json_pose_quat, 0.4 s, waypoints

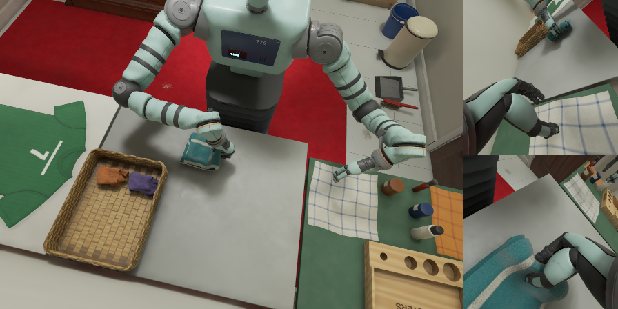R 403 -30 45, -2 -31 -95, 6 95 -31, 17, tips 13 16 105, 18 44 106, 4 47 106. L 430 394 128, 1 0 -100, -49 87 0, 50, tips 12 -8 105, 18 -70 105, 4 -71 105. Base. Camera 793 36 883, -42 -3 -91, -19 98 6
{"right": {"position": [0.403, -0.030, 0.045], "rotation": [0.004, -0.032, -0.987, 0.157], "gripper": 0.017, "thumb": [0.013, 0.016, 0.105], "index": [0.018, 0.044, 0.106], "middle": [0.004, 0.047, 0.106]}, "left": {"position": [0.430, 0.394, 0.128], "rotation": [0.003, -0.255, 0.967, 0.000], "gripper": 0.050, "thumb": [0.012, -0.008, 0.105], "index": [0.018, -0.070, 0.105], "middle": [0.004, -0.071, 0.105]}, "base": [0.000, 0.000, 0.000]}

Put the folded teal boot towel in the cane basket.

{"right": {"position": [0.406, -0.062, 0.109], "rotation": [0.001, -0.062, -0.994, 0.095], "gripper": 0.000, "thumb": [0.015, 0.046, 0.096], "index": [0.015, 0.025, 0.097], "middle": [0.004, 0.035, 0.101]}, "left": {"position": [0.430, 0.393, 0.128], "thumb": [0.013, -0.008, 0.105], "index": [0.018, -0.071, 0.105]}}
